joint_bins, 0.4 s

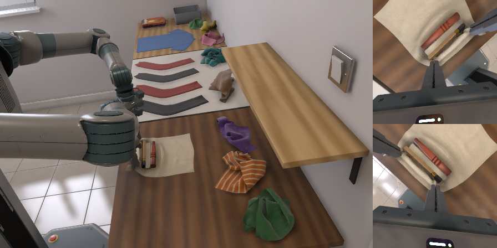R joints 86 13 -113 115 -111 60 74, 454 55 805, 4 20 -98, 56 -82 -14, 2. L joints 65 55 -89 127 -112 72 40, 457 211 805, 4 -19 -98, -56 -82 14, 2. Torso joints 708. Base. Camera 643 -810 1528, 2 83 -56, 99 -10 -11

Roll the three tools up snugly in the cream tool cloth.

125 129 138 87 195 132 65 0 136 113 132 85 180 144 96 0 128 128 128 128
